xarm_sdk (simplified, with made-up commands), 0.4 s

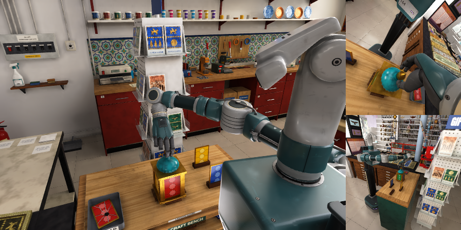R 481 181 1028, 0 0 -100, -100 -7 0, 34, tips 15 22 124, 24 71 125, 6 71 125, -10 40 66, -21 39 60. Base. Camera -198 266 1482, 91 -15 -40, -17 -99 -2
arm.set_servo_cartesian([481.5, 181.1, 1027.9, -179.9, 0.0, -86.2])
arm.set_gripper_position(303)
arm.move_thumb(15.4, 22.1, 124.1)
arm.move_index(24.1, 71.2, 125.1)
arm.move_middle(5.9, 71.3, 125.3)
arm.move_ring(-9.6, 39.9, 66.0)
arm.move_little(-20.9, 39.3, 59.5)
base.move(0.0, 0.0, 0.0)

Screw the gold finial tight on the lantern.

arm.set_servo_cartesian([481.4, 181.7, 1027.7, -180.0, 0.0, -86.2])
arm.set_gripper_position(191)
arm.move_thumb(14.7, 28.6, 124.1)
arm.move_index(24.1, 64.4, 125.1)
arm.move_middle(5.8, 62.6, 125.4)
arm.move_ring(-9.7, 39.8, 65.9)
arm.move_little(-20.6, 39.4, 59.7)
base.move(-0.1, 0.0, 0.0)
